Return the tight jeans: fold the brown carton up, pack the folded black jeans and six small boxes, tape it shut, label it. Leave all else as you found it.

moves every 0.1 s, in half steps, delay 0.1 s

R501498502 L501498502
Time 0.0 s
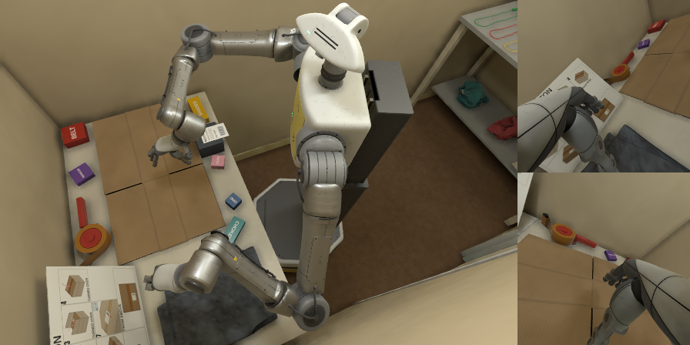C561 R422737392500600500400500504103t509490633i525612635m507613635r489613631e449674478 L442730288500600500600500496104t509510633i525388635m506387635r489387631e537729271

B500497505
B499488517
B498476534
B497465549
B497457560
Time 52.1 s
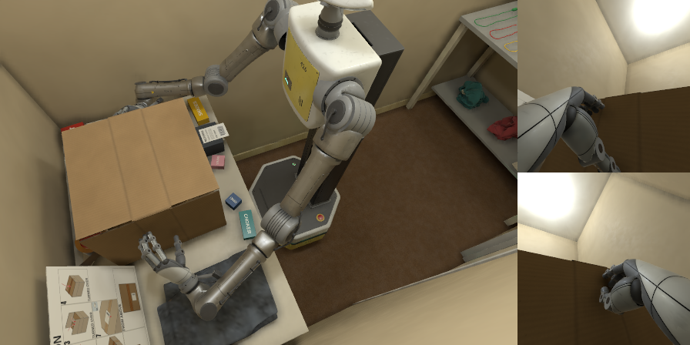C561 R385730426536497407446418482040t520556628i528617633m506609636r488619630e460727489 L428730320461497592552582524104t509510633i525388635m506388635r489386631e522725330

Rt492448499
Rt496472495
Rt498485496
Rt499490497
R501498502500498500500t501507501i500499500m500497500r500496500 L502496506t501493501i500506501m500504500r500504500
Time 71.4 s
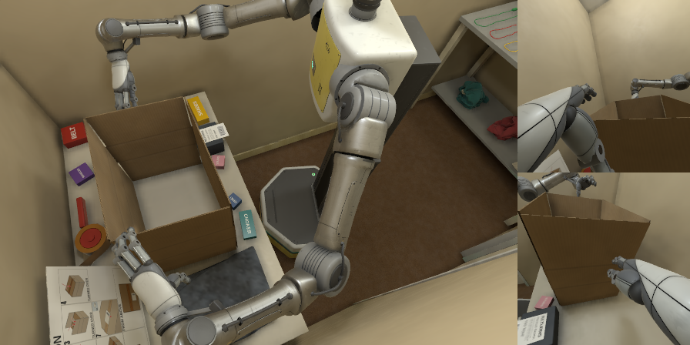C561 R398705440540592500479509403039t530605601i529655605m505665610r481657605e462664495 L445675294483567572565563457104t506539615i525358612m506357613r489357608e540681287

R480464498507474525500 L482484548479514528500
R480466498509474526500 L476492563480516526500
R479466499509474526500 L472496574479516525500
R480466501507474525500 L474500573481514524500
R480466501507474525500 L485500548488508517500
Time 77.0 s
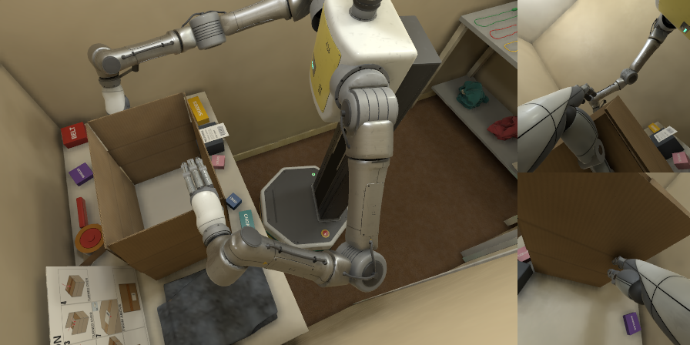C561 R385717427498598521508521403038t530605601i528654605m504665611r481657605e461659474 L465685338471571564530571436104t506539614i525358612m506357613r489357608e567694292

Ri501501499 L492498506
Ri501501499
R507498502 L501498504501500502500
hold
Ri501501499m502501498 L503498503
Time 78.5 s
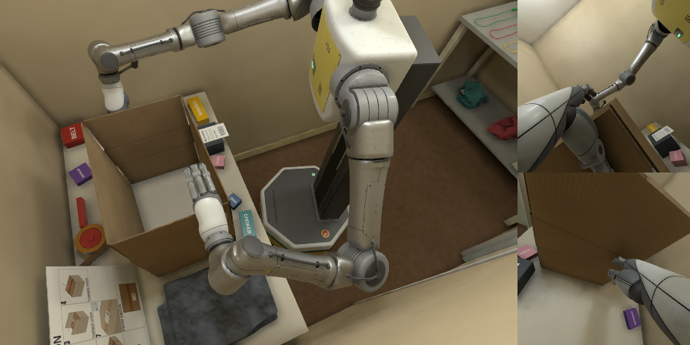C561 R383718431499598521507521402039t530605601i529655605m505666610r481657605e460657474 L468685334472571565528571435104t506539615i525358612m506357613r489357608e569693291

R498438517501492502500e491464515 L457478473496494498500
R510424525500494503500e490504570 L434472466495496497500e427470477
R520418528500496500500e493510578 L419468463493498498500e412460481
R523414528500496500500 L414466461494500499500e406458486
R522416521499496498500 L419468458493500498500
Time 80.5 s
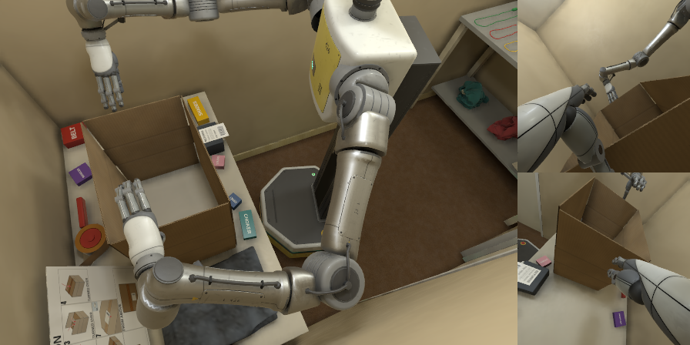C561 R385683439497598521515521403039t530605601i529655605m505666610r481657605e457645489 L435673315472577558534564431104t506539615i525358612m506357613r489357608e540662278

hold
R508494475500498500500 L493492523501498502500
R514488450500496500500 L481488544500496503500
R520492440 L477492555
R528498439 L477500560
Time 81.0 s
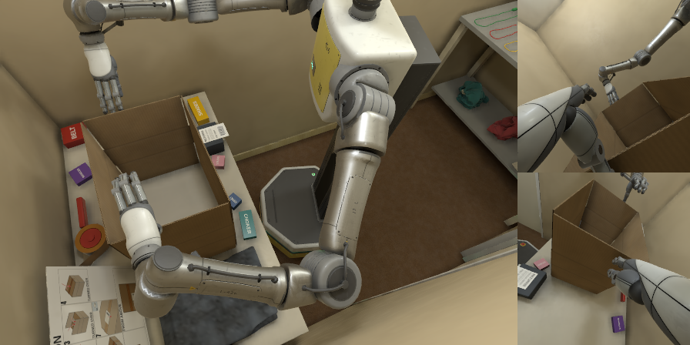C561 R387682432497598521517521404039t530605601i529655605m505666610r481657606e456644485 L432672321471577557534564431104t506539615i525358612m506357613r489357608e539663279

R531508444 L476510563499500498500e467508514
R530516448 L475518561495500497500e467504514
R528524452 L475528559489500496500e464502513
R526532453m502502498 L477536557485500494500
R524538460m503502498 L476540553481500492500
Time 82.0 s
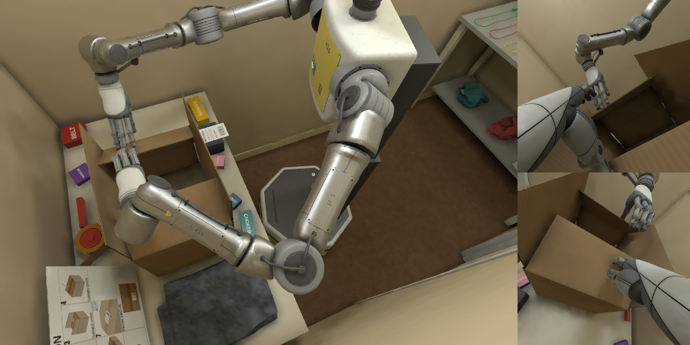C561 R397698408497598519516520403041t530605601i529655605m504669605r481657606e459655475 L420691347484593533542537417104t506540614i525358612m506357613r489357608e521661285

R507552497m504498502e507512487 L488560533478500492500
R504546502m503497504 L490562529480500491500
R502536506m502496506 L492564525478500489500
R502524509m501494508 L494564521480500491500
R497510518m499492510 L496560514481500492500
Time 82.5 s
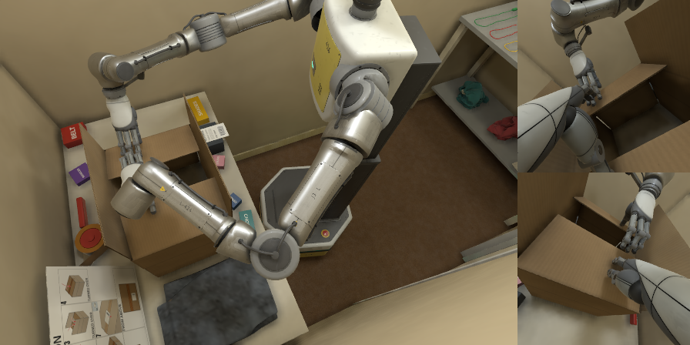C561 R398709406497598519517519403043t530605601i529655605m508673601r481657606e461660473 L417707354494599512545513412104t506540614i525358612m506357613r489357608e511662291

R493496529m498492511 L500552510482500494500
R486480543m497491512 L501534507489500496500
R481464549 L503520503496500498500
R480456552m498500500 L504510502499500498500m500502500
R482458548m499502498 L504508502499500498500m500502501
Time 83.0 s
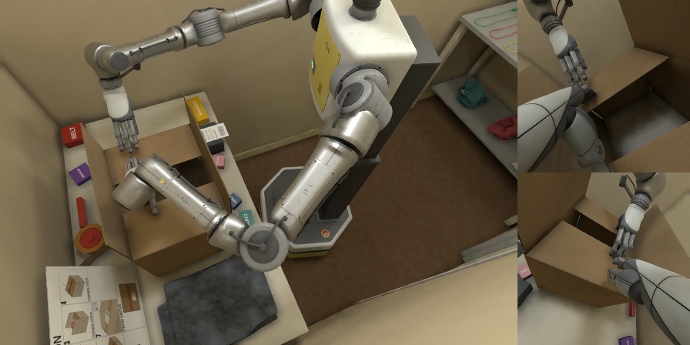C561 R394704415497598520517520404038t530605601i529655605m505663613r481657606e460658477 L417717354499600501545501411104t506540614i525357611m506356611r489357608e506664296

R490474532
Rm500501499 L503506503
Lm501503502
Lm501503503
R503498503 Lt500499501
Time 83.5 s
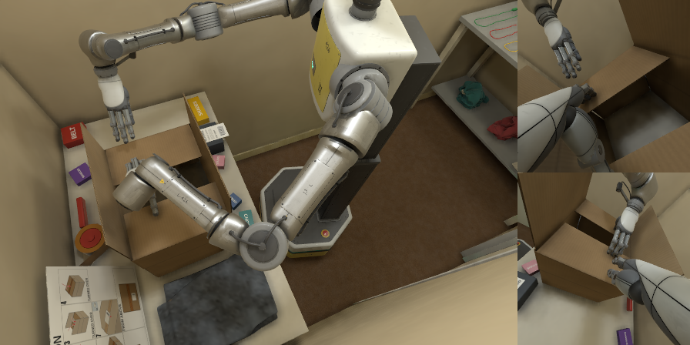C561 R392700420497598521517521404039t530605601i529655605m505666611r481657606e459655480 L417717355499600501545501411104t506540614i525357611m506356611r489357608e506664296

hold
R501498504 L504502502
hold
R503498503 Lm500503502
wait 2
R520508522484502500500
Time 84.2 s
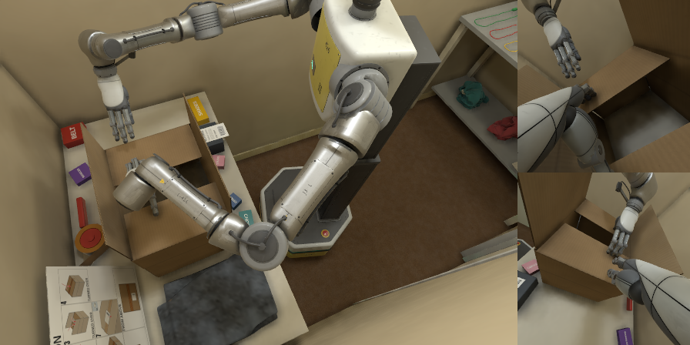C561 R391700420497598521517521404039t530605601i529655605m505666611r481657606e459655480 L417718355499600500545501411104t506540614i525357611m506357612r489357608e506664296

R536516541468506498500 Lm501504503
R543522556461508496500
R543522556461508496500
R542522551462508495500
R542522548462508495500
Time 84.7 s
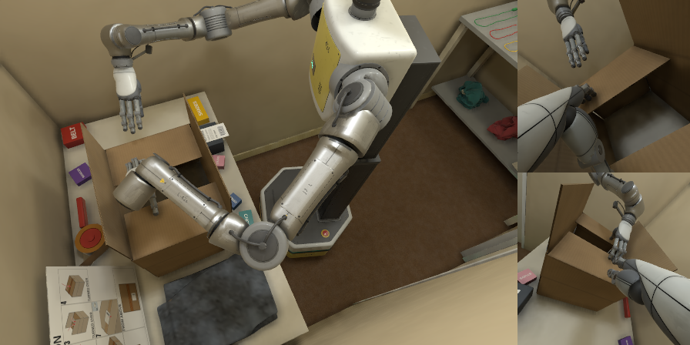C561 R399704428498600495513496401039t530605601i529655605m505666611r481657606e466671501 L417717355499600500545501411104t506540614i525357611m506358613r489357608e506664296

R542524548462508495500 L502502499499500498500
R545524549462508495500 Lm500503501
R549522548461506496500
R558518546461508496500 L504502499
R574510540461510496500
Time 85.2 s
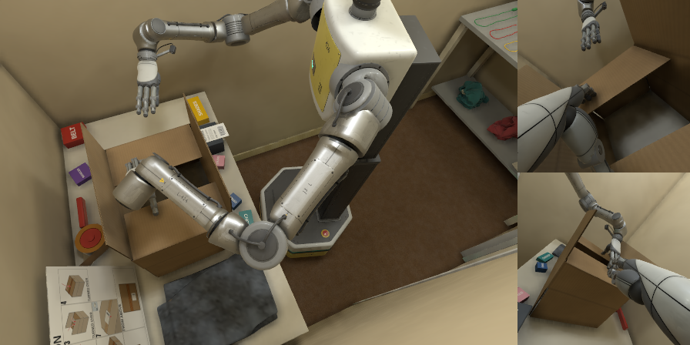C561 R411709439500592462505462408039t530605601i529655605m505666611r481657606e483690518 L416718355500600500545500411104t506540614i525357611m507358612r489357608e506664296

R589500533462510497500
R602492528464510501500
R610488524467510501500
R612482514469510500500e623554524
R608478497469510500500e618548509 Le494496502
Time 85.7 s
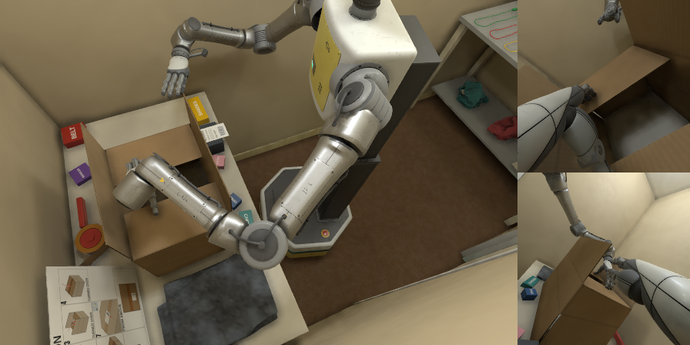C561 R434708447495575434497434425039t530605601i529655605m505666611r481657606e513708529 L417718355500600500545500411104t506539614i525357611m506357612r489357608e506664296

R591472462472510500500
R571466432477508500500
R557462412483506501500
R551462407486504501500
R550460406487504503500
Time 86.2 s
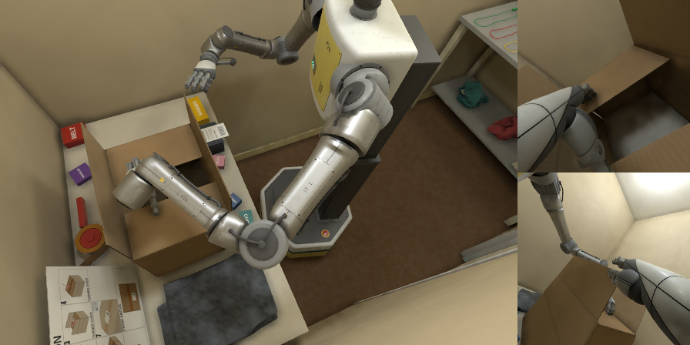C561 R456700434488559420492419442039t530605601i529655605m505666611r481657606e535719525 L417718355500600500545500411104t506539614i525357611m507358612r489357608e506663296

R550462406487506503500
R548468404488506502500e524530419 Lm500502502
R543476401491504502500e521528408
R536486396e504518422
R532494394e484506451
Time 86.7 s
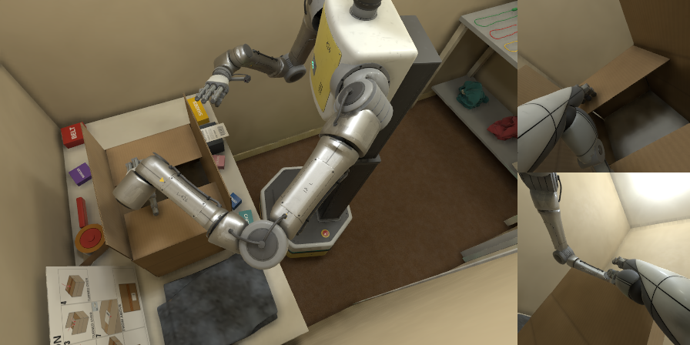C561 R467691408484551415490414450039t530605601i529655605m505666611r481657606e541726506 L417718355500600500545500411104t506539614i525357611m507358612r489357608e506663296

R532500394e471500464
R530500401e469500466
R520500440e481500477
R509500480e492500494
Re495498504
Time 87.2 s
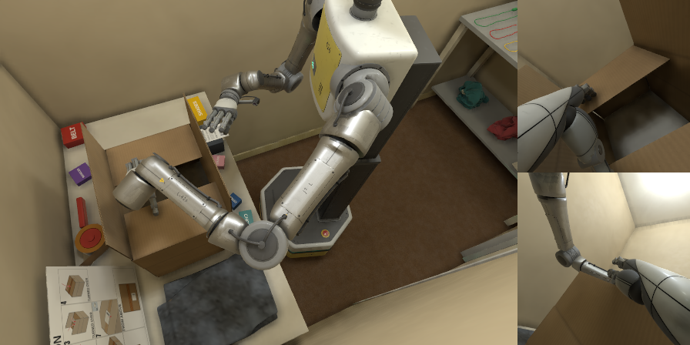C561 R475690383483550415490414450039t530605601i529655605m505666611r481657606e536727495 L417718355500600500545500411104t506539614i525357611m507357612r489357608e505663296

hold
Lm500502501
hold
R500500500
R500500500 L503502500
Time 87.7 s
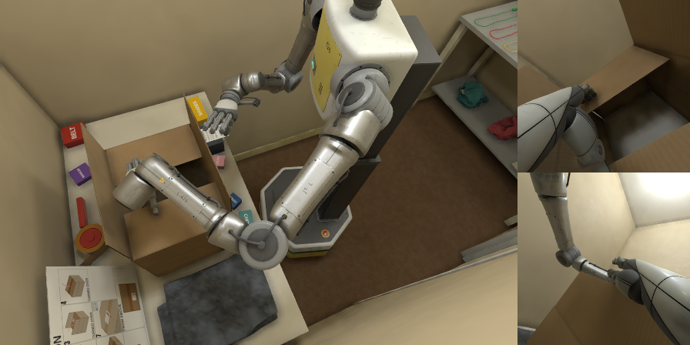C561 R475691383483550415491414451039t530605601i529655605m505666611r481657606e536727495 L417718355500600500545500411104t506539614i525357611m507357612r489357608e506663296

hold
R501500502
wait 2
R475508492e459488516
R449516482503500500500e424478518
R434514482515500496500e407470509
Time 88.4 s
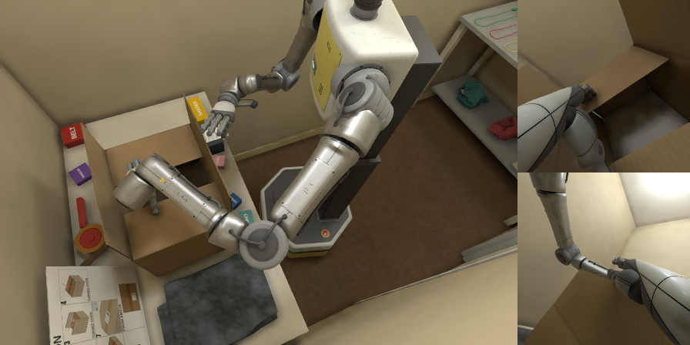C561 R471692381483551415491414450039t530605601i529655605m505666611r481657606e533726496 L417718355500600500545500411104t506539615i525357611m506357612r489357608e505663296

R432508486529500494500e404466493
R432508489536502494500e407464480 Lm500501501
R434512492538502493500r499501499e413462475
R437518492538502493500e419458476
R440526492538500493500e421452476
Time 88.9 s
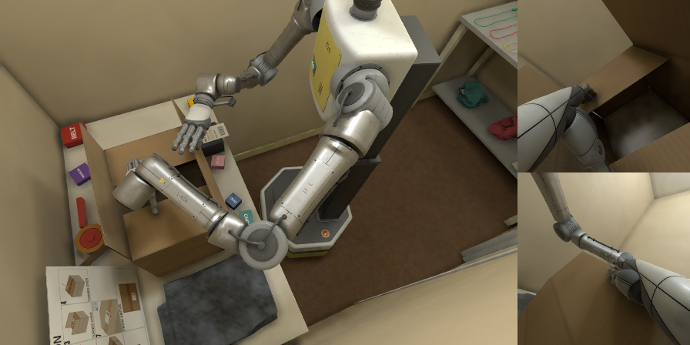C561 R453697378487573433486431429038t531606600i529655605m505666611r481658604e508717494 L417718355500600500545500411104t506539614i525357611m506358612r489357608e506663296

R444538494538500493500r500499501
R447546494539502491500 Lm501501501
R455552495539502491500m500501499 Lm500500501
R465552498536500494500t498492510i504496505r500499500
R487528503519500498500t497490512i504495506m501499500
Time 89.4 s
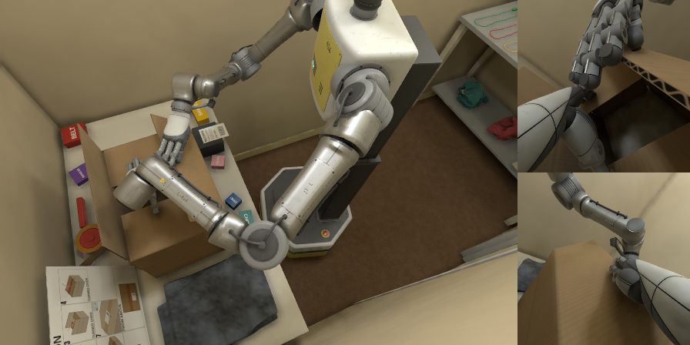C561 R439706376492591460482459410036t532611593i524660598m504667609r481657605e490705488 L417718355500600500545500411104t506539614i525357611m508357612r489357608e506663296

R509496505496500501500t498492511i505495507m500499500
R531470506477500506500t498492510i505494507m500499500
R543458509468500508500i503495505 Lm499502501
R552460510465500508500t498494507
R557466510462500507500i500499502
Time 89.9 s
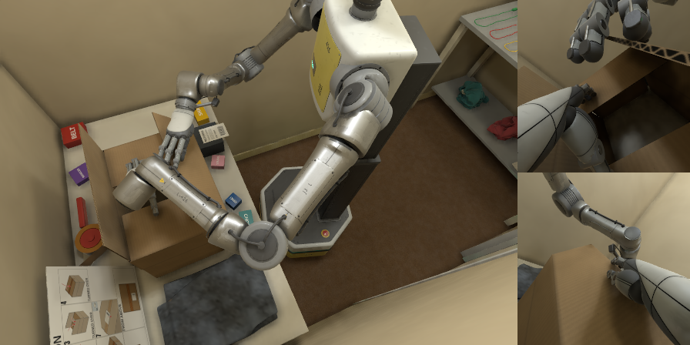C561 R444701377489585449483447417040t530602604i532652607m505665610r481656605e493707490 L417718355500600500545500411104t506539614i525357611m506357612r489357608e506663296

R561478512467500507500i499500500
R564494515473498504500t501503497i498502498
R559514516484498503500t501505495i498502497
R549530516t501505494i498503497e555526517
R527534514506500498500
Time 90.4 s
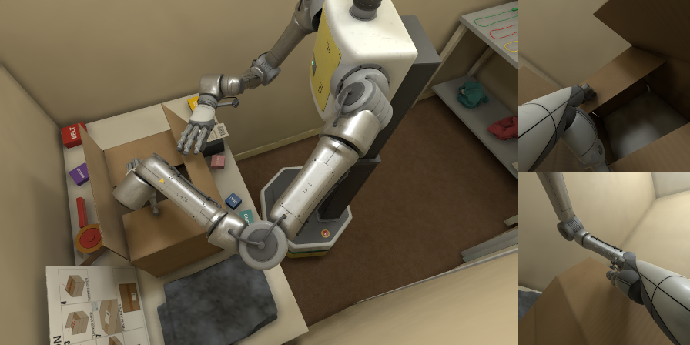C561 R458700380486571431486430430041t530602604i530654606m505665610r481656605e511718496 L417718355500600500545500411104t506539614i525357611m507357612r489357608e506663296

R503530510517500496500
R475524505528500493500
R453520499533500493500r500499502
R448522496538500493500r499499502
R453526497539500491500
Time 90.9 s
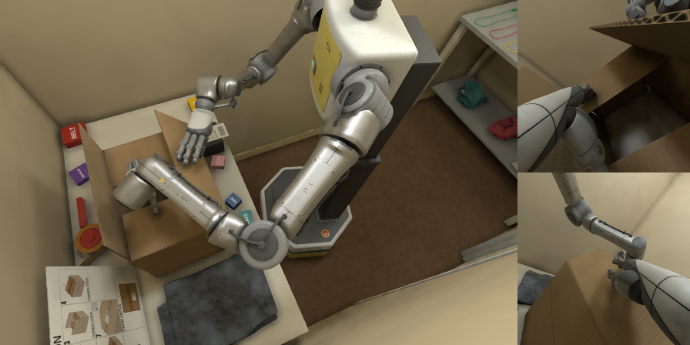C561 R454707381489584447484446417039t530604601i529655605m505665610r482658603e507716495 L417718355500600500545500411104t506539614i525357611m506357612r489357608e506663296

R463530499539500491500r498497504
R469536500538500493500
R476540502538500493500 Lm500502502
R484540503538500493500m500500501r498497504
R493524503523502494500m500500501
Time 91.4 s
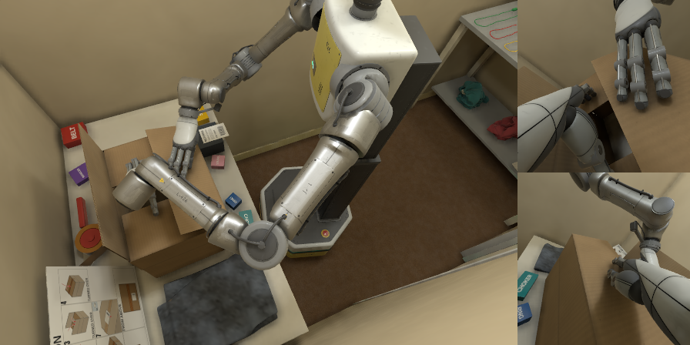C561 R445717382495597478482478404040t530604601i529655605m505667608r481659603e491706489 L417718355500600500545500411104t506539614i525357611m506357612r489357608e506663296

R500508503510502497500t500499502r499497503
Rt500499502m499497504r499496504
R501502502
Rr500497503 L503494500
Rm498498502 L503456500
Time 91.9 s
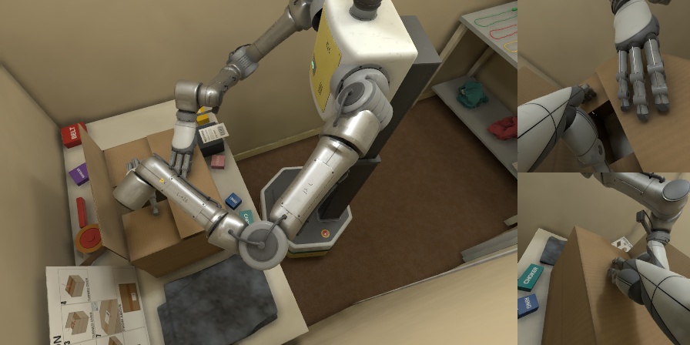C561 R445719382497599485481485403039t531606600i529655605m506667609r480656606e488703487 L417718355500600500545500411104t506539614i525357611m506357613r489357608e506663296

Rt499498502 L503414500
L501390502m500500499
Rt499497503m498497503r501499501 L503388503m500499498
L501388502t500501499
Rt500498502m498497504 L501388502m500499499
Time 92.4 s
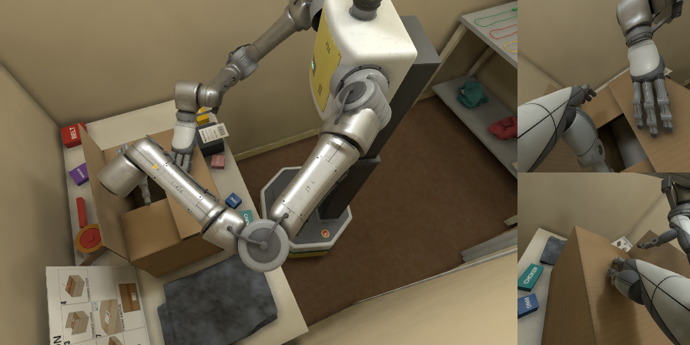C561 R444719382497599485481485403039t531605600i529655605m505666609r481655606e488703487 L417694354499600500545500411104t506539615i525357611m506358612r489357608e504654293

Rt499498503m498497504 L498390501
Rr501500500 L495396497e481446505
Rm498497503 L471414477
L448440458
Rr500501499 L431474443
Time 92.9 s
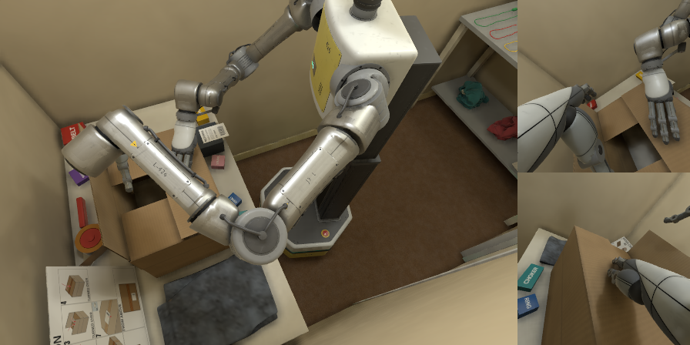C561 R445719382497599485481485403039t531605600i529655605m505666610r481655606e488703487 L412669351500600500545500411104t506539614i525357611m506358612r489357608e500640294

Rt499497503m498497503 L421498435
Rm498496504 L419510432498500501500
Rt499497504 L421514435
L431526443
Rt499498503 L442542451497500503500
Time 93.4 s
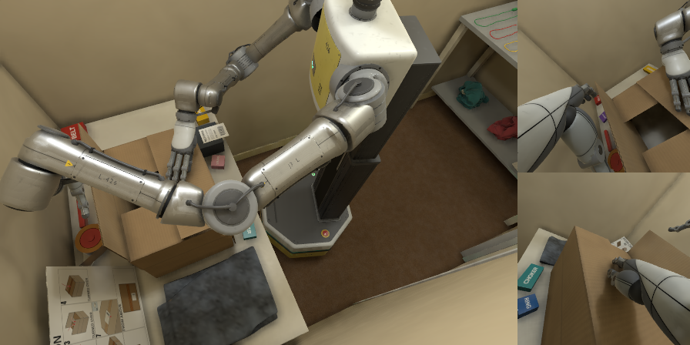C561 R444719382497599485481485403039t531605601i529655605m505666610r481656605e488703487 L392669333500600501545501410104t506539614i525357611m506358612r489357608e487636307

Rt499497503 L472566471
Rt499497504 L502584496
L528566509
L542530517e539536450
Rm498496504 L552506522
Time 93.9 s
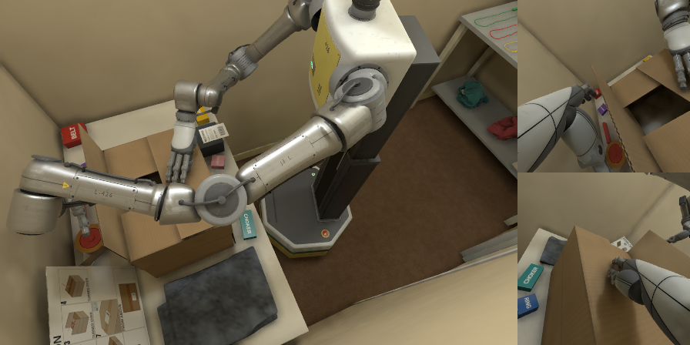C561 R444719382497599485481485403039t531605601i529655605m504665610r481656605e488703487 L389685329500600500544500410104t506539614i525357611m506358612r489357608e483641313

L553502527
Rm499497504 L550506526
Rm499496505 L547510523502502499500
Rm499497504 L534508516
Rm498498502 L516504510i504501501
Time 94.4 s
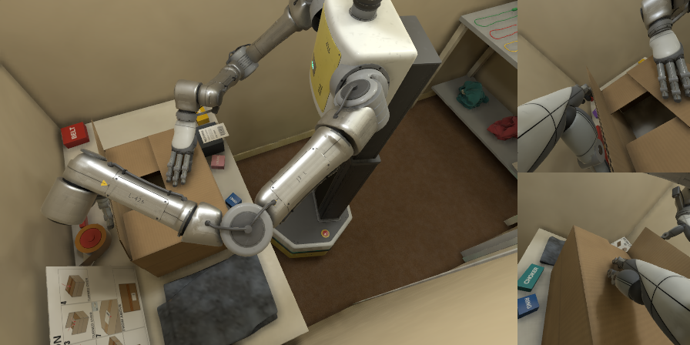C561 R445719382497599485481485403039t530604601i529655605m505664612r481656605e488703487 L401687334499600500545500411104t506539614i522357610m506358612r489357608e495646299

Rt499497503
Rm498499501 Li505502502
Rm498500501 L507502505i506502502
Rt499498503 L524512511i506502502
Rm499500500 L546526522i507502502
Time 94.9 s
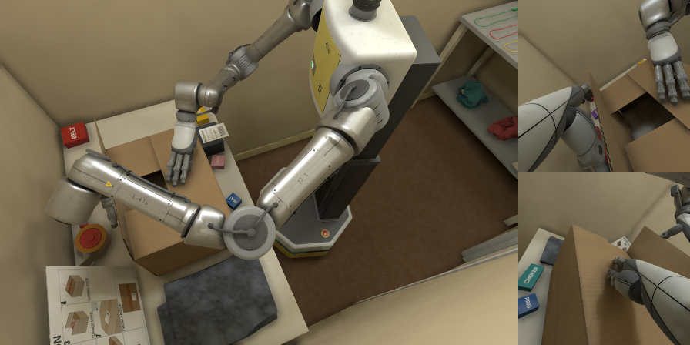C561 R444719382497599485481485403039t530604601i529655605m504665611r481656605e488703487 L402688335499600501545501411104t506539614i523357611m506358612r489357608e497647298

L557538526i507502503
L556546524
Rm501503496 L550554524i506503503e529522484
L542558523i504504503
L536562519i503503502
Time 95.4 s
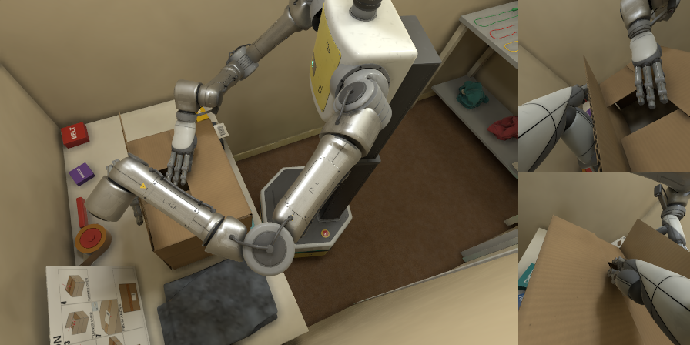C561 R445719382497599486481485403037t531605601i529655605m504663614r481656605e488703487 L415698341500600501545501411104t506539614i527357612m506358612r489357608e506652291

L534564513497502500500i502503502
L525542503488502494500
L515506490476498489500i497499499
Rt500501498 L518492488478486489500i496498498
Rt501502498 L530496489489472496500
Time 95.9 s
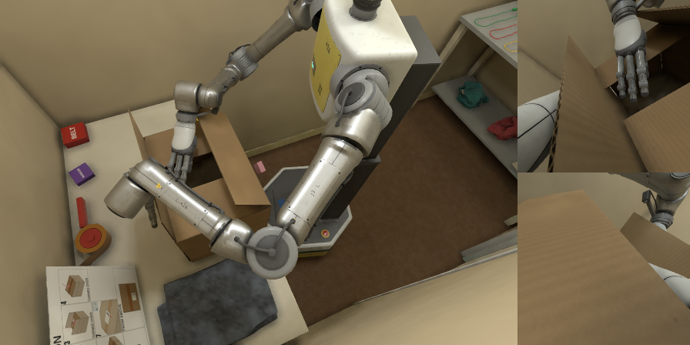C561 R444720382497599486481486403040t530602604i529655605m504663614r481656605e488703487 L421708341505599490546489412104t506539614i527359613m506358612r489357608e509656290

L540504488497466500500
Rt500501499 L541504490501464502500
L539506491500462500500
L538506493500462500500
L536510491503468503500
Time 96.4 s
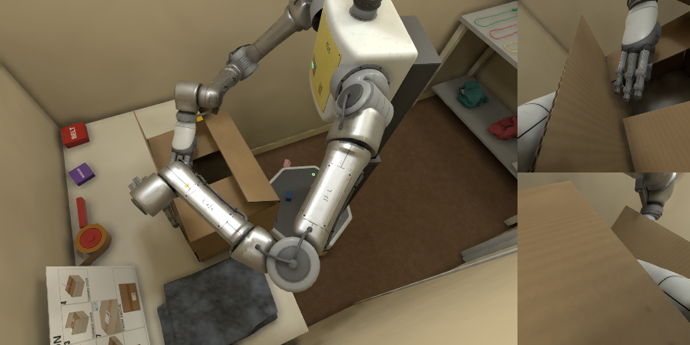C561 R445720382497599486481486403038t530604601i529655605m504663614r481656605e488703487 L431709337510599490572486432104t506539614i525358612m506358612r489357608e519654284

L534514488503472507500
Rr496501499 L526524484509482514500
Rr495502498 L520534481512492518500
Rr493503497 L513528487510498515500
Rr492502497
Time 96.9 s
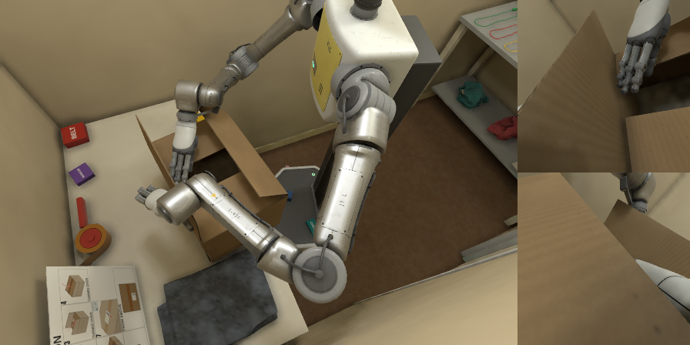C561 R445719383497599486482485403038t530604601i529655605m504663614r488655607e488702487 L437712334503600496583495444104t506539615i525358612m506358612r489357608e532655279

Rr492502497 L503532495
Rr491502497 L503530495
Rr490502498
Rr489503497
Rr488503497
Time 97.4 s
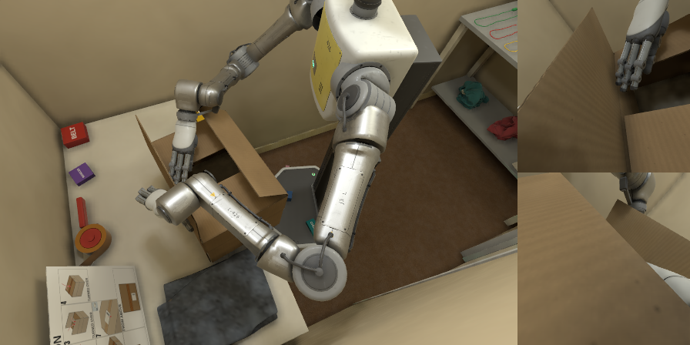C561 R445720383497599485482485403038t530604601i529655605m504663614r487655606e488703487 L437712333505600495582493444104t506538615i525358612m506358612r489357608e532655279

R499486498502502499500r487503497 L504512499509498511500t500502498
R497466500r486503496 L504494502506500508500t500503498
R498446501500502500500r486503496 L503472503502500506500
R501432504r487503494 L502448509501500504500
R503418507 L503424510500500503500
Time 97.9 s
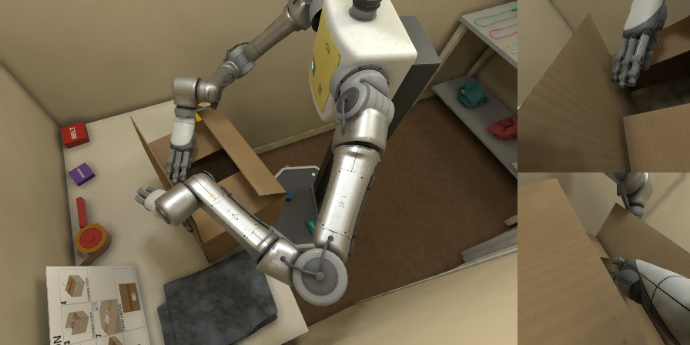C561 R445713382497599486483485403038t530604601i529655605m504663614r478653609e485701487 L437709333505600496582494443104t506539615i525358612m506358612r489357608e532654278

R502404506e466464481 L503406507t500503498
R503400503r498504494 L503396503
R502400499r501504495 L501396502t500503498e489442496
R502400499r502503496 L501396502t500503497
R503402500r505501500 L501398502t500502498
